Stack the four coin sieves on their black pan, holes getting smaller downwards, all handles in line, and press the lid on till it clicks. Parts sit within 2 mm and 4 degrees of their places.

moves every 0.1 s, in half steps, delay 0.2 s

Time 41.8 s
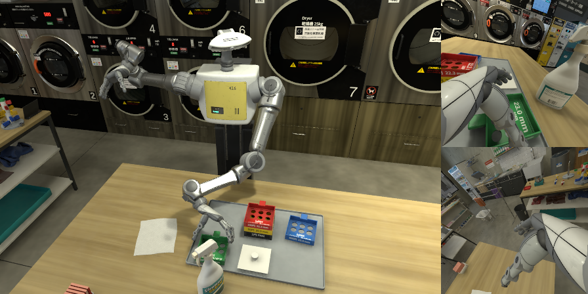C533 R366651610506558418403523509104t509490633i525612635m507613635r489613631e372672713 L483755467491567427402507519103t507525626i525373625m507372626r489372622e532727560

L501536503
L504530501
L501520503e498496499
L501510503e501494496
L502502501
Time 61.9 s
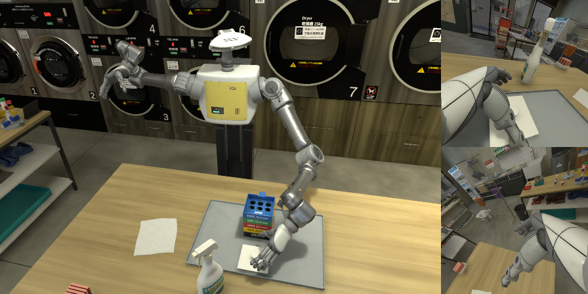C533 R366651610506558418403523509104t509490633i525612635m507613635r489613631e372672713 L527756457427566519525500597103t507525626i525373626m507372626r489372622e598720556

Li499500500m500501500
Lt501497502i497504503m499518503r499510503
Lt501491504i494509506m498557492r498545503
Lt502487506i493513508m499571469r499576477
Lt501488505i494511506m501554455r501567451
Li497507503m502523464r501533453
Lm501506483r501508478
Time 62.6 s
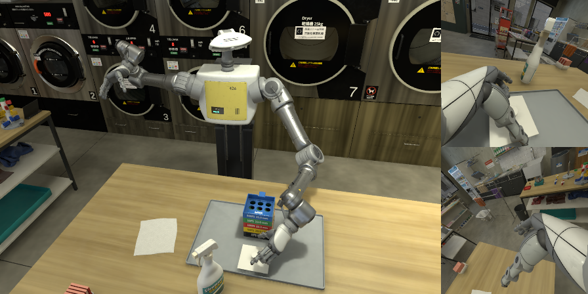C533 R366651610506558418403523509104t509490633i525612635m507613635r489613631e372672713 L527756457427566519525500597087t508515631i518383633m505440607r488438612e598720556

Lr501501491
Lr501501495
L501506503t501494501i500503501
L501518503t502491501i500507501
L501530503499500502500t502489500i500510501
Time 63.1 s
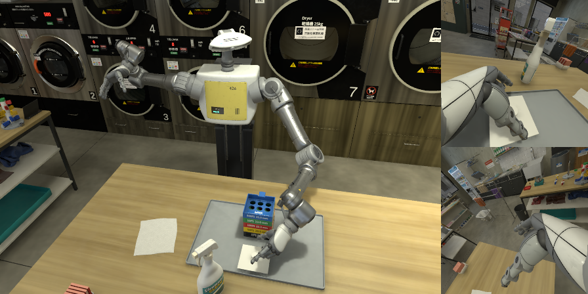C533 R366651610506558418403523509104t509490633i525612635m507613635r489613631e372672713 L527756457427566519525500597073t509510633i516388634m507453581r489456572e598720556

L501536503t502490500i500510500
L502536501t502490500i500509500
L502528501t502490500i500510500
L501516503t502489500i500510500
L501506503t502489500i500510500
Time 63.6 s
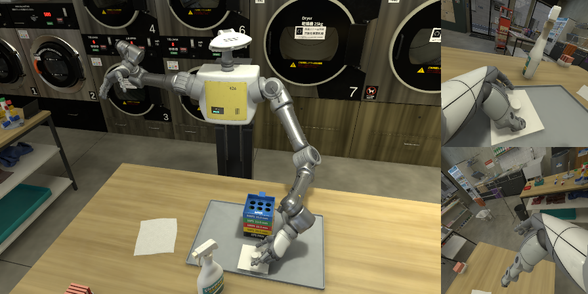C533 R366651610506558418403523509104t509490633i525612635m507613635r489613631e372672713 L527765457426565519525500597048t511493634i516403636m507453581r490457572e595722556

Lt502490500i500510500
Lt500502500i500503500
Lt500498500i500505500m500500499r500500499
Lt500503500i500502500
Lt501498500i500505500
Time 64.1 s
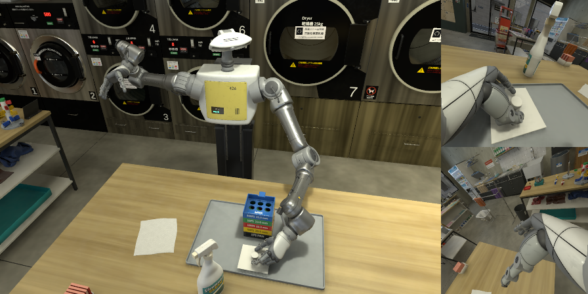C533 R366651610506558418403523509104t509490633i525612635m507613635r489613631e372672713 L527766457427565519525500597031t513482634i516416636m507453581r490457572e594723556

Lt501497500
Lt501496500r500500501
Lt500499500i500503500
L502500501i500501500m500500501
L504504501498500499500t500498500i499504500
Lt501496500i500505500
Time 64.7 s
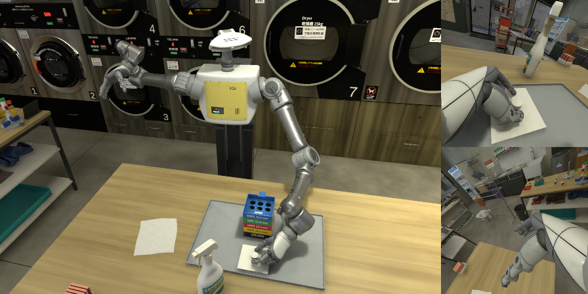C533 R366651610506558418403523509104t509490633i525612635m507613635r489613631e372672713 L527766457427565519525500597025t514479634i517421636m507453580r490457572e594723556

L501502503t501495500i500506500
Lt501496500i500506500
Lt501496500i500506500
Li500506499
Lt500499500i500501499
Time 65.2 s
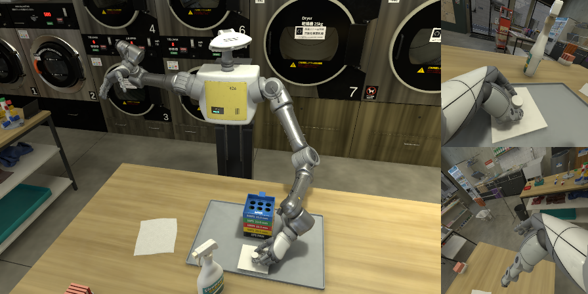C533 R366651610506558418403523509104t509490633i525612635m507613635r489613631e372672713 L527767457427566518525501597018t514475634i517428636m507453580r490457572e594723556

Lt501494499i501508498m500500499r500500499
Lt501486497i502514496m500500496r500500497
L502500501t502481495i503519494
Lt502481495m500500497r500500497
Lt502481495m500500497r500500497
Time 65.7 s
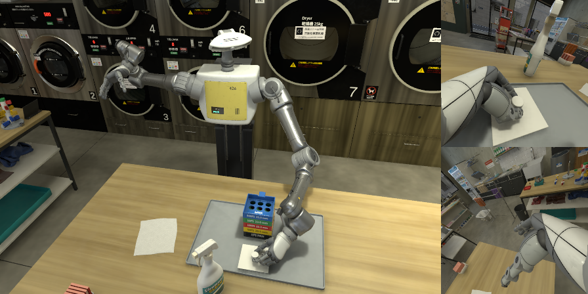C533 R366651610506558418403523509104t509490633i525612635m507613635r489613631e372672713 L527767457427566518525501597014t515473634i517432635m507453579r490457570e594723556

Lt501481495m500500497r500500497
Lt501481495m500500497r500500497
Lt501481495m500500497r500500497
L501498503t501481495m500500497r500499497
L501480503t501481495m500500497r500499497
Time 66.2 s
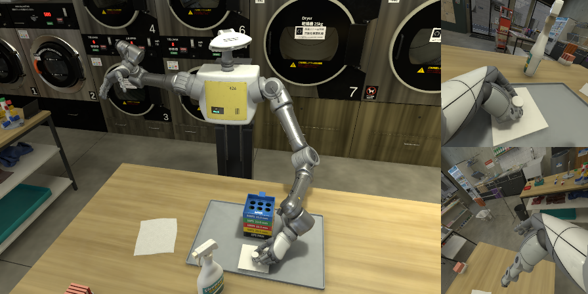C533 R366651610506558418403523509104t509490633i525612635m507613635r489613631e372672713 L527768457427566518525500597014t515472634i517432635m507452573r490457565e593723556

L501458503t501481495m500500497
L502436501500500500500t501481495m500500497r499499498
L501422503t502481495m500499498
L503406503t502481495r500498499
L502396507t502481495
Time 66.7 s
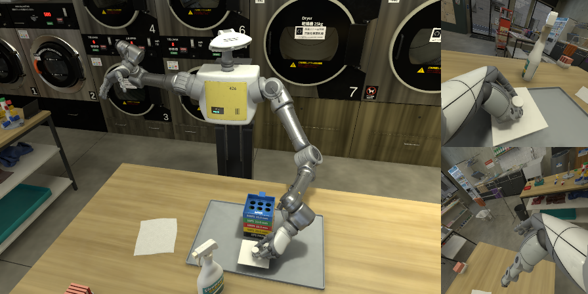C533 R366651610506558418403523509104t509490633i525612635m507613635r489613631e372672713 L527758457427566518524500597014t515472634i517432635m507452568r489455561e597722556

L504390514t502481495e539462492
L507392523t502481495
L511398542503502499500t502481495
L514406560503502497500t502481495
L517418573503502497500t502481495
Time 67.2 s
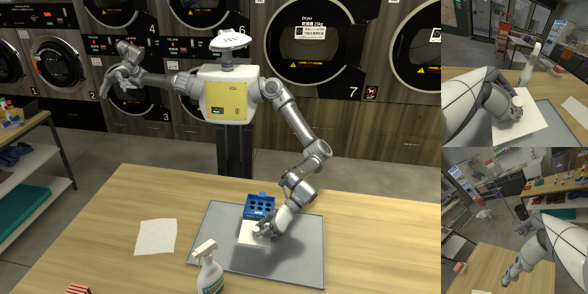C533 R366651610506558418403523509104t509490633i525612635m507613635r489613631e372672713 L528731461427566518524500597014t515472634i517432635m507451568r489453560e607714556

L520428583503502497500t502481495
L522438590504502495500t502481495
L522450596506504496500t502481495
L522480596506504496500t502481495
L522514590504504495500t502481495
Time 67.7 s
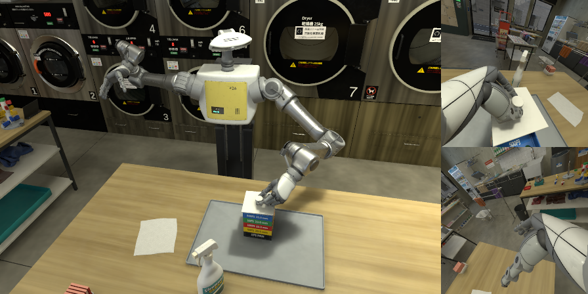C533 R366651610506558418403523509104t509490633i525612635m507613635r489613631e372672713 L533712482431569520524497597014t515472634i517432635m507451568r489453560e622707563

L516546565t502481495
L509564535t502481495
L504566514502502501500t502481495
L502554505t502481495
L501530503t502481495
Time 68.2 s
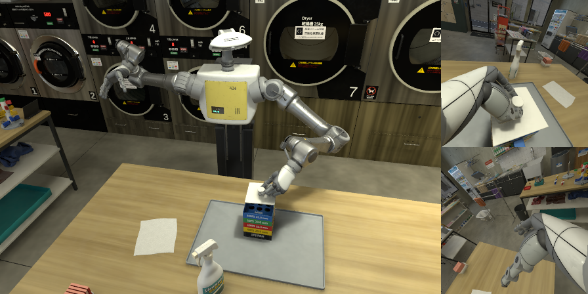C533 R366651611506558418403523509104t509490633i525612635m507613635r489613631e372672713 L536720498433571522526494596014t515472634i517432635m507451568r489453560e632709576

Lt502481495
Lt502481495
Lt502481495
Lt502481495
Lt502481495
L502504501t502481495
